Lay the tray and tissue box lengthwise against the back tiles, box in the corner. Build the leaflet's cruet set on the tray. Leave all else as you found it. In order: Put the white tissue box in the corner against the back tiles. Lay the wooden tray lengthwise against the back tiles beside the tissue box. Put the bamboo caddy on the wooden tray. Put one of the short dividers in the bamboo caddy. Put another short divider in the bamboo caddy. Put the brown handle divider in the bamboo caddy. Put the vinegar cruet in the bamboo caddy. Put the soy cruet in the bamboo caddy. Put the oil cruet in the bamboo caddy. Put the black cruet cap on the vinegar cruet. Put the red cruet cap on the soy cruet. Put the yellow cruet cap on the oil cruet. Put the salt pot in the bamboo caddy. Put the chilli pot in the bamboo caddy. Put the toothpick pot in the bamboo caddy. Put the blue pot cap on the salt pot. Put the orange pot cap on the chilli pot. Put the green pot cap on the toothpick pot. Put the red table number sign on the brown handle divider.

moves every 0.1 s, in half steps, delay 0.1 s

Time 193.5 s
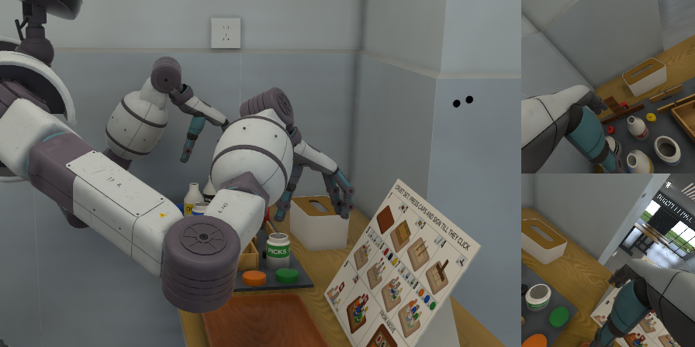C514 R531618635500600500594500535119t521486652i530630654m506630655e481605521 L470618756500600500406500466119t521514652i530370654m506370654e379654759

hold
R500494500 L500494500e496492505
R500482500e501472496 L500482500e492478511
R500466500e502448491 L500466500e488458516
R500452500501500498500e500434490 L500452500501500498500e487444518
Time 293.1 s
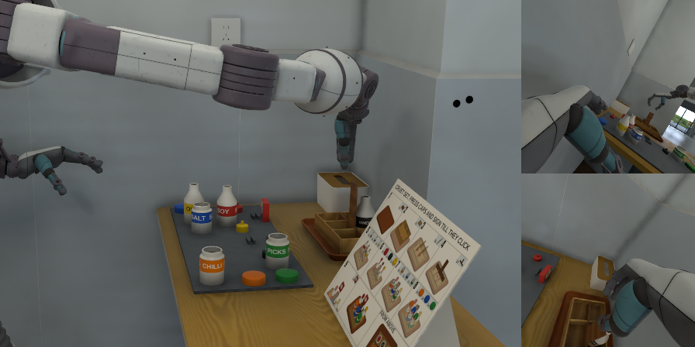C514 R557611731501600505515495599042t521527653i534589654m509589654e495544609 L383632743584538462450529418119t521514652i530370654m506370654e219610701

R386524528
R386528526
R386528526e496502485
R386526526e497500491
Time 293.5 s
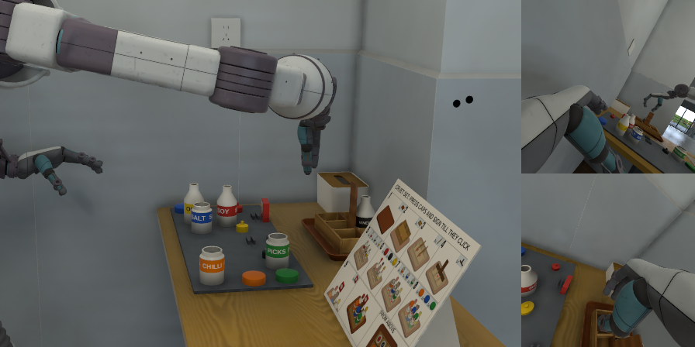C514 R534617736501600505515495599042t521527653i534589654m509589654e494545603 L383632744584538462450529418119t521514652i530370654m506370654e219610701

R384526528500498500500e498504498
R384528528e499510504
R384528528e501514508
R386526526
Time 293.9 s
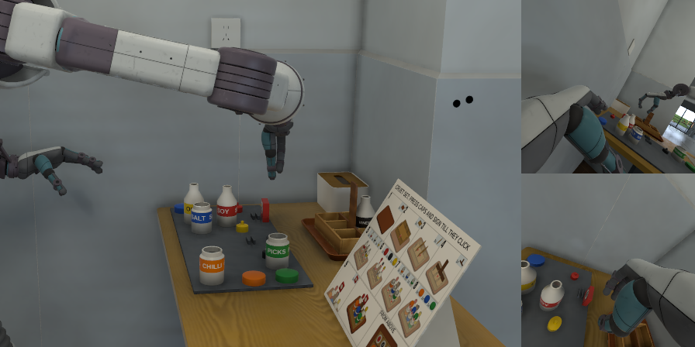C514 R511622742501600505514495599042t521527653i534589654m509589654e494546602 L383632744584538462450529418119t521514652i530370654m506370654e219610701

R389528524
R395524525
R414520520
R437516514
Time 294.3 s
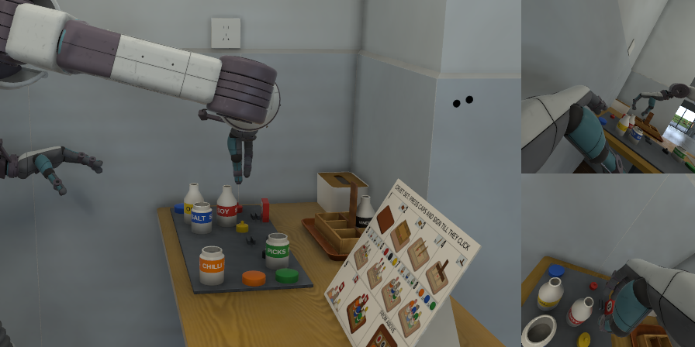C514 R489627746501600505514495599042t521527653i534589654m509589654e494550605 L383632744584538462450529418119t521514652i530370654m506370654e219610701

R466508507
R485504504
hold
hold
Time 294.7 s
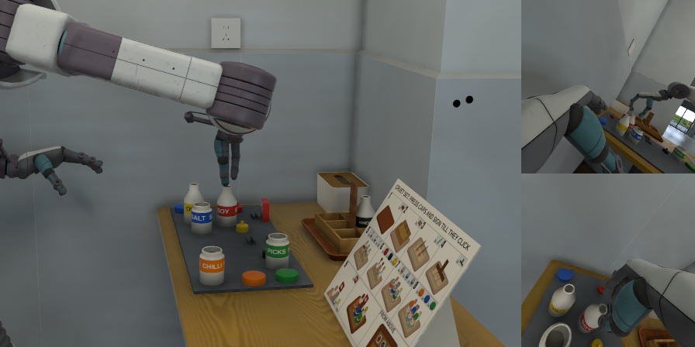C514 R482629748501600505514495599042t521527653i534589654m509589654e494553608 L383632744584538462451529418119t521514652i530370654m506370654e219610701

R500500500
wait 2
R500516500t500504500i500498500m500497500e499500504
R498532502t500505500i500496500m500495500e499508506
R498542502e497516506
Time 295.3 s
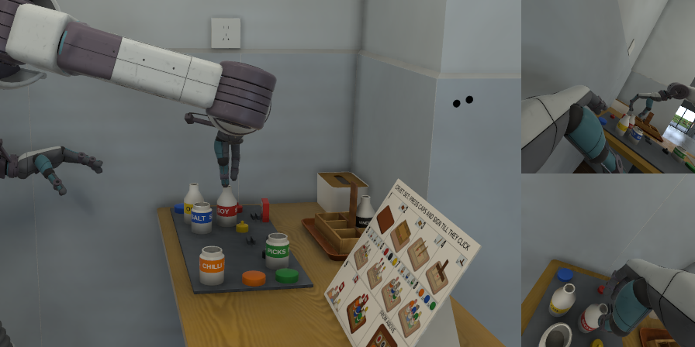C514 R482630748501600505514495599039t521528653i534588654m509588654e494553608 L383631744584538463451529418119t521514652i530370654m506370654e219610701

R498538502502500502500t500504500i500497500m500495500e497518504
R502522500t500503500i500497500m500495500
Rt500503500i500497500m501495500
Rt500503500i500497500m501495500
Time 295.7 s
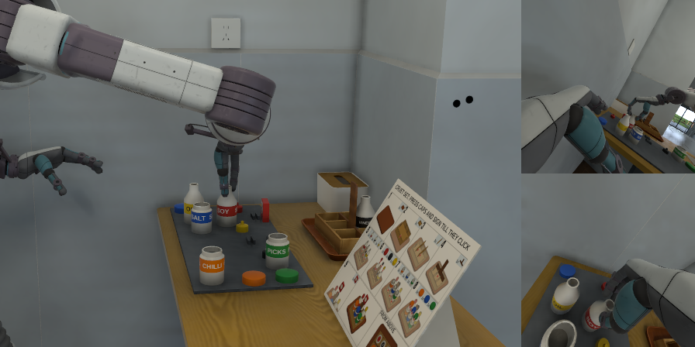C514 R482637748500600506514494599029t521533653i534584654m509581654e493556609 L383632744584538462450529418119t521514652i530370654m506370654e219610701

Rt500503500i500497500m500495500
Rt500503500i500497500m500495500
Rt500503500i500497500m500495500
Rt500501500i500497500m500495500
